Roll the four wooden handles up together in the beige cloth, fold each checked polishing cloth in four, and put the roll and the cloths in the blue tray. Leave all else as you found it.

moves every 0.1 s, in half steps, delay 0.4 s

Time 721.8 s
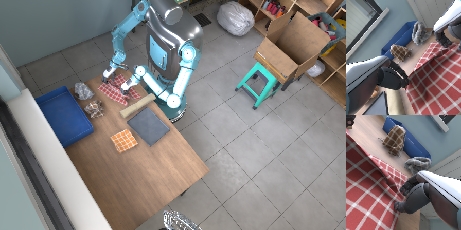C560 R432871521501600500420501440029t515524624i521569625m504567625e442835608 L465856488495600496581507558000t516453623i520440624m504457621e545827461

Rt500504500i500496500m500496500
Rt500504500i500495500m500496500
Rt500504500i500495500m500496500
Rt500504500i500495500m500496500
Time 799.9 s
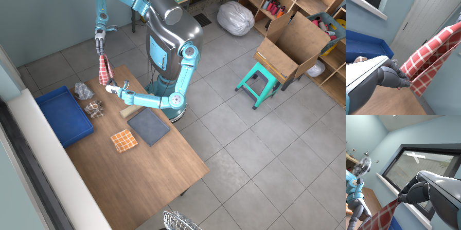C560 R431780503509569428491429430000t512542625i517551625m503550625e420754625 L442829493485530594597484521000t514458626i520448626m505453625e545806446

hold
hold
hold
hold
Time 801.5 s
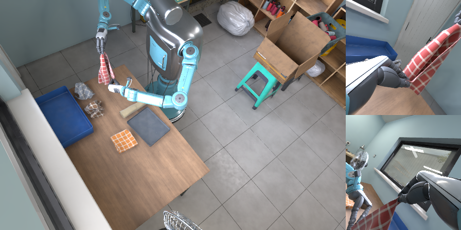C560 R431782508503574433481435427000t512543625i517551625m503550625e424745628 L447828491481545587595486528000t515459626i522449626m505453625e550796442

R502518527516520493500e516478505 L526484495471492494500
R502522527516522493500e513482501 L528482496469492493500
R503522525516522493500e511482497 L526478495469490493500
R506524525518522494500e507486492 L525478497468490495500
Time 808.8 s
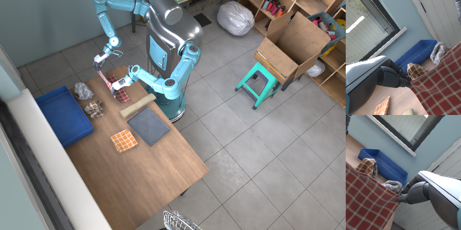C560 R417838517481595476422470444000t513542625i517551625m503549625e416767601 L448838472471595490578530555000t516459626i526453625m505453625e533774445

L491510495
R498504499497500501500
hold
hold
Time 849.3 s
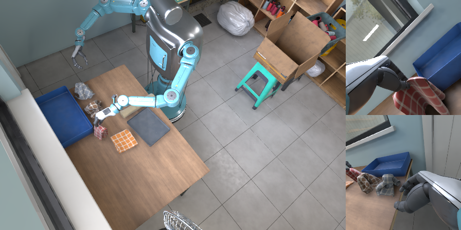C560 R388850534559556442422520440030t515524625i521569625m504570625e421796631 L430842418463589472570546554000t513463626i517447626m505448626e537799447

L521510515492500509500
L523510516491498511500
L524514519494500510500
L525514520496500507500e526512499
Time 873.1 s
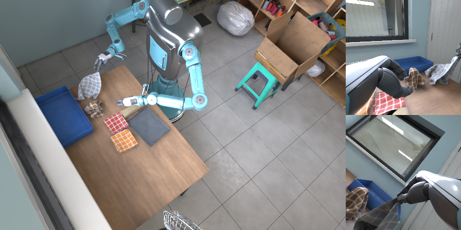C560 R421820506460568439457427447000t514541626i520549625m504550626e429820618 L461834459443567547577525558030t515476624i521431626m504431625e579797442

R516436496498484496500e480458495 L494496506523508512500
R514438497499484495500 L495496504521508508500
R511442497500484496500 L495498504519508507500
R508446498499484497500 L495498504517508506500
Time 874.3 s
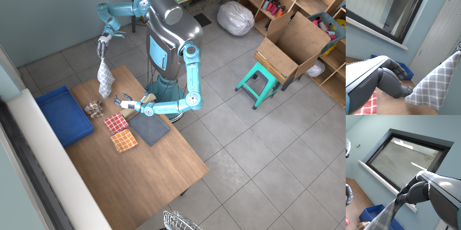C560 R431783503487569429471429436000t513541626i520549625m504550626e417796615 L458830464444527578583515554030t515476624i521431626m504431625e569791439

hold
hold
hold
hold
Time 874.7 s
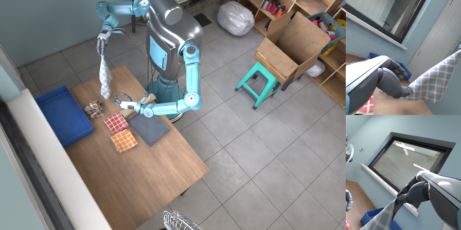C560 R431780503490569429473429435000t513541626i520549625m504550626e417793616 L458830464444523580583514554030t515476624i521431626m504431625e568792440

hold
hold
hold
hold
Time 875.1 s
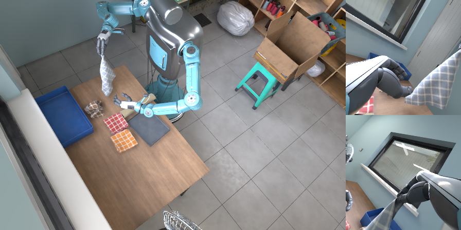C560 R431780503490569429473429435000t513541626i520549625m504550626e417793616 L458830464444524580583514554030t515476624i521431626m504431625e568792440

hold
hold
hold
hold
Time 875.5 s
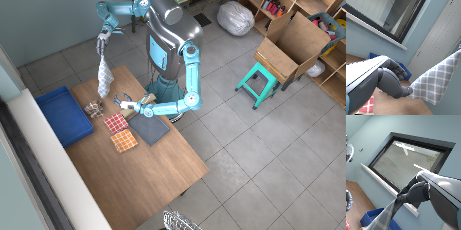C560 R431780503490569429473429435000t513541626i520549625m504550626e417793615 L458830464444524580583514554030t515476624i521431626m504431625e568792440

hold
hold
hold
hold
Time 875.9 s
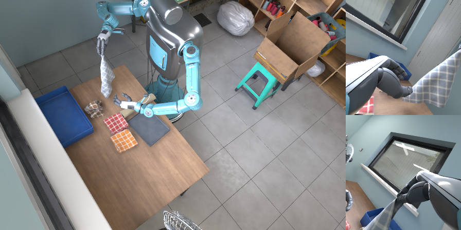C560 R431780503490569429473429435000t513541626i520549625m504550626e417793615 L458830464444524580583514554030t515476624i521431626m504431625e568792440

hold
hold
hold
hold
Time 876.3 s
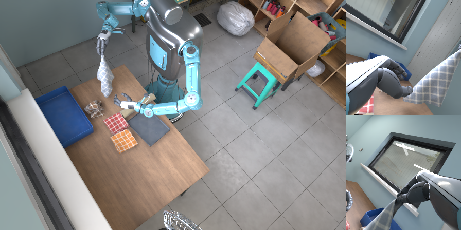C560 R431780503490569429473429435000t513541626i520549625m504550626e417793615 L458830464444524580583514554030t515476624i521431626m504431625e568792440

hold
hold
hold
hold
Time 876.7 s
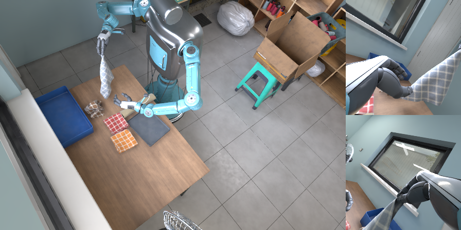C560 R431780503490569429473429435000t513541626i520549625m504550626e417793615 L458830464444524580583514554030t515476624i521431626m504431625e568792440

hold
hold
hold
hold
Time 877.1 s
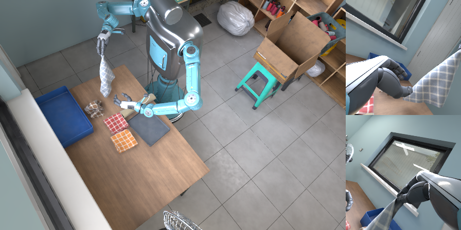C560 R431780503490569429473429435000t513541626i520549625m504550626e417793615 L458830464444524580583514554030t515476624i521431626m504431625e568792440

hold
hold
hold
hold
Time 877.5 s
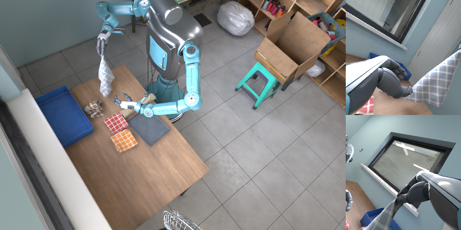C560 R431780503490569429473429435000t513541626i520549625m504550626e417793615 L458830464444524580583514554030t515476624i521431626m504431625e568792440

hold
hold
hold
hold
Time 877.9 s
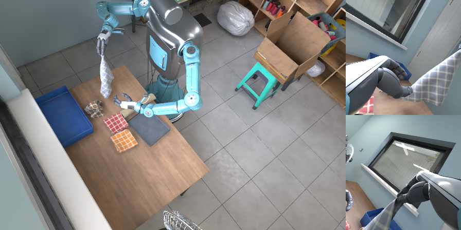C560 R431780503490569429473429435000t513541626i520549625m504550626e417793615 L458830464444524580583514554030t515476624i521431626m504431625e568792440

hold
hold
hold
hold
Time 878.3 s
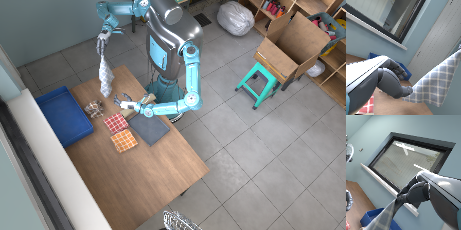C560 R431780503490569429473429435000t513541626i520549625m504550626e417793615 L458830464444524580583514554030t515476624i521431626m504431625e568792440

hold
hold
hold
hold
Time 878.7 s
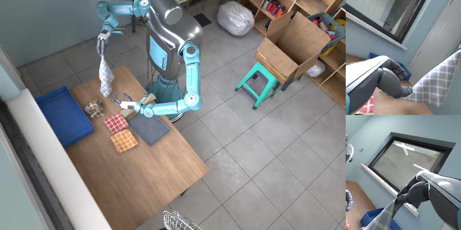C560 R431780503490569429473429435000t513541626i520549625m504550626e417793615 L458830464444524580583514554030t515476624i521431626m504431625e568792440

R502500501503492502500
R501500503506484501500
R502500504506480501500
R502502504506480501500
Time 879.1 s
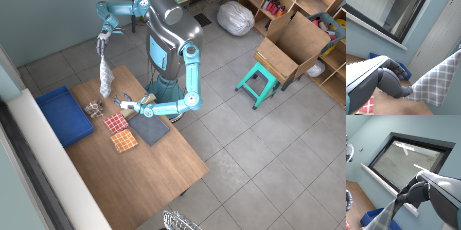C560 R431780503490569429473429435000t513541626i520549625m504550626e417793615 L458830464444524580583514554030t515476624i521431626m504431625e568792440

R503500502507480500500e497470517
R501500503507478500500
R501500503506476501500
R502500504506476501500
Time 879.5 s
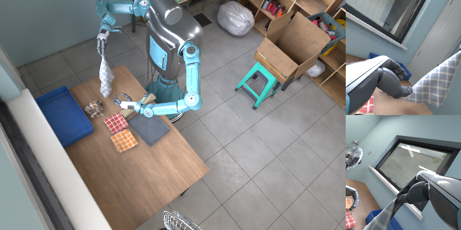C560 R432780504498572431483432429000t513541626i520549625m504550626e416789619 L458830464444524580583514554030t515476624i521431626m504431625e568792440

R502500504509476501500
R503502502509474501500
R503500502509472501500
R503500502509470501500
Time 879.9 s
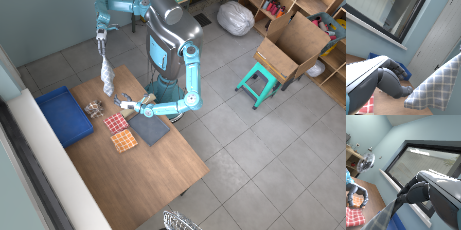C560 R433780505509576435496435424000t513541625i520548625m504550626e416783621 L458830464444524580583514554030t515476624i521431626m504431625e568792440

R505500503511468502500
R507502504511466502500
R505502503511466502500
R506502501511466502500
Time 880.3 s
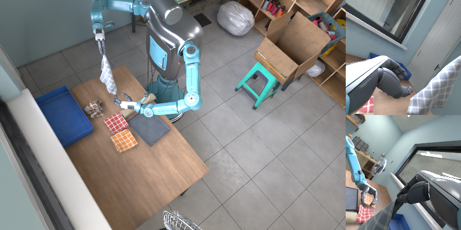C560 R434781505520580444512441420000t513541625i520548625m504550626e415782618 L458830464444524580583514554030t515476624i521431626m504431625e568792440

R506500501511464502500e500492451
R506500501511462502500
R508502502511464505500
R508502502509464508500 L500500500
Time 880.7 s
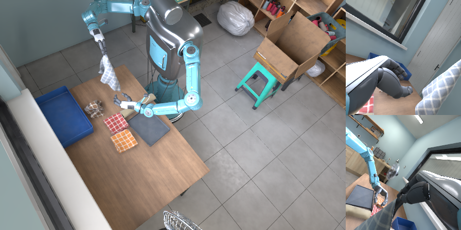C560 R436781507532584457533447422000t512542625i520548625m504551626e415784609 L458830464444524580583514554030t515476624i521431626m504431625e568792440

R506500501506464509500
R508502502505464510500
R508502502504464512500
R508502502504464512500
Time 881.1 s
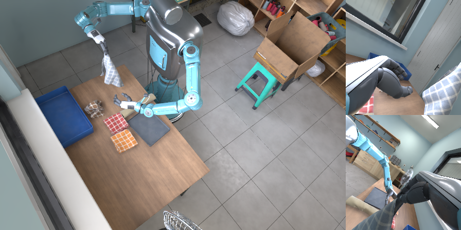C560 R437782508539588473555454430000t512541625i520547625m504551626e416781598 L458830464444524580583514554030t515476624i521431626m504431625e568792440

R508502502505466510500
R508502502505468510500
R508500502505470510500
R508500502505470510500
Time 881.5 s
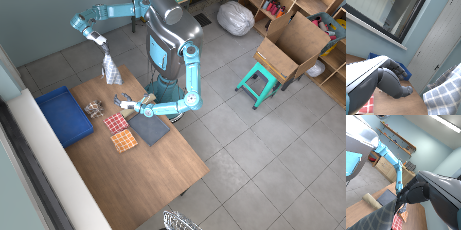C560 R439782509537592486575461447000t512542625i520547625m504551626e418778586 L458830464444524580583514554030t515476624i521431626m504431625e568792440

R508502502504472509500
R508502502504474509500
R506502501504474509500e520474467
R506500501505474508500
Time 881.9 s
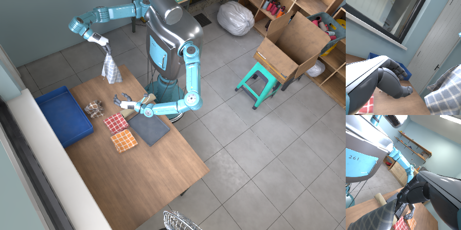C560 R440782510533595498588469465000t512542625i520547624m504551626e422774577 L458830464444524580583514554030t515476624i521431626m504431625e568792440

R505500503503478507500t506524491e517476475
R505502503503478507500e518474483
R508502502502478508500e517462484
R508500502502480508500e516454489
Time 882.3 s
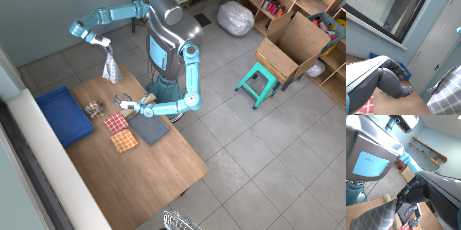C560 R442783511526596507595475482000t511542625i520547624m504551626e426769569 L458830464444524580583514554030t515476624i521431626m504431625e568792440

R506500501503482507500e522446487
R503500502502484504500e525446489
R502500501501490503500
hold
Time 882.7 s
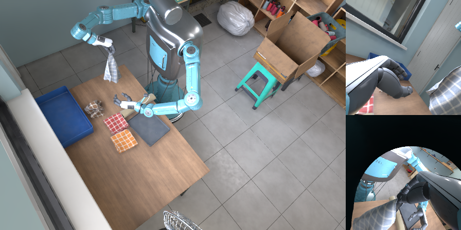C560 R443783512520597512598481497000t511542625i520547624m504552626e430761566 L458830464444524580583514554030t515476624i521431626m504431625e568792440

hold
hold
hold
hold
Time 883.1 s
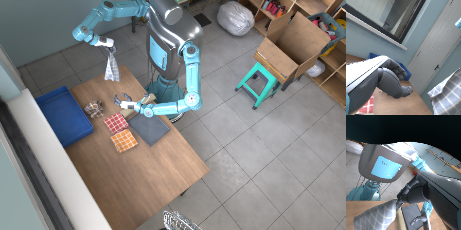C560 R443783512517598514598483505000t511542625i520547624m504552626e433755564 L458830464444524580583514554030t515476624i521431626m504431625e568792440

hold
hold
hold
hold
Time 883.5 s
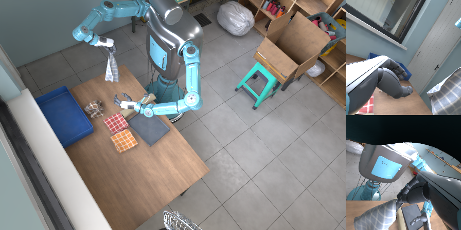C560 R443783512517598514598483505000t511542625i520547624m504552626e433755564 L458830464444524580583514554030t515476624i521431626m504431625e568792440

hold
hold
hold
hold
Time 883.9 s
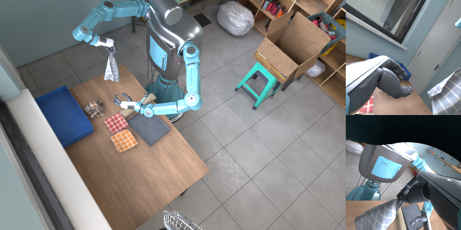C560 R443783512517598514598483505000t511542625i520547624m504552626e433755564 L458830464444524580583514554030t515476624i521431626m504431625e568792440

hold
hold
hold
hold
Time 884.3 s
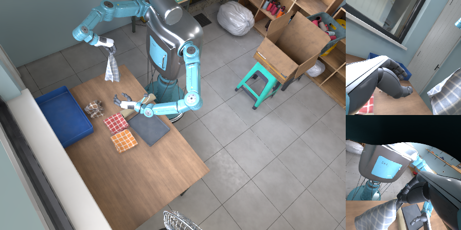C560 R443783512517598514598483505000t511542625i520547624m504552626e433755564 L458830464444524580583514554030t515476624i521431626m504431625e568792440

hold
hold
hold
hold
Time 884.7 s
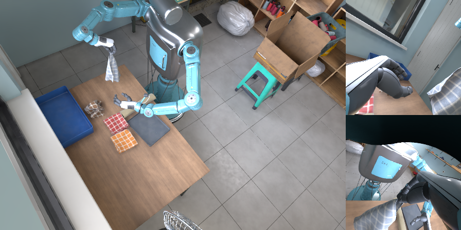C560 R443783512517598514598483505000t511542625i520547624m504552626e433755564 L458830464444524580583514554030t515476624i521431626m504431625e568792440

hold
hold
hold
hold
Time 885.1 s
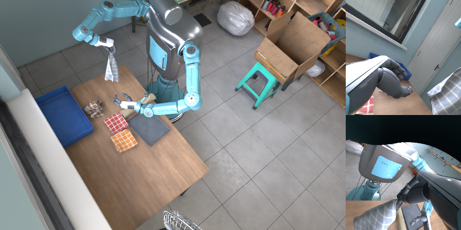C560 R443783512517598514598483505000t511542625i520547624m504552626e433755564 L458830464444524580583514554030t515476624i521431626m504431625e568792440

hold
hold
hold
L493500512497504501500t500499500i500502500m500501500
